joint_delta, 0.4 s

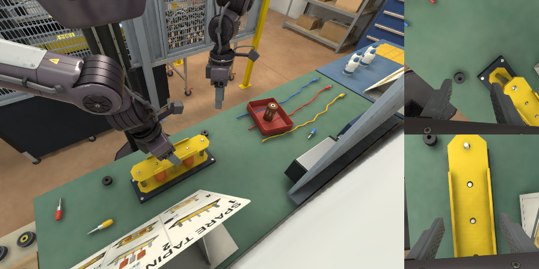R joints 84 26 -110 93 -49 1 -113, 459 1 123, 0 34 -94, 100 0 0, 72. L joints 87 66 -106 126 -63 -19 11, 402 215 176, 22 -11 -97, 69 -69 23, 50. Torso joints 858. Base. Camera 760 -99 581, -52 36 -78, 54 84 3

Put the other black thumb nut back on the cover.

R571597493626408489529476 L477418530464421530996500 B500500500
